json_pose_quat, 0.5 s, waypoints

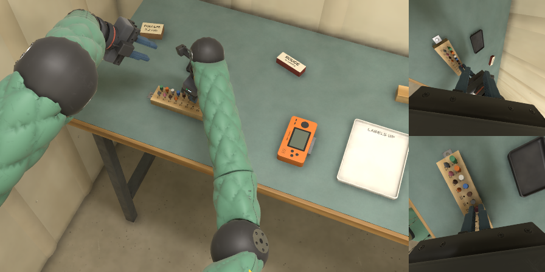R 1013 71 50, 4 20 -98, 98 -20 0, 9. L 1005 200 199, 50 -51 -70, 61 -37 70, 30. Camera 231 -315 1206, 49 23 -84, 39 -92 -3
{"right": {"position": [1.013, 0.071, 0.050], "rotation": [0.066, -0.771, -0.629, -0.079], "gripper": 0.009}, "left": {"position": [1.005, 0.200, 0.199], "rotation": [0.370, 0.818, 0.425, 0.115], "gripper": 0.030}}

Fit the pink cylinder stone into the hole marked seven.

{"right": {"position": [1.013, 0.071, 0.048], "rotation": [0.067, -0.771, -0.629, -0.079], "gripper": 0.006}, "left": {"position": [1.004, 0.200, 0.199]}}
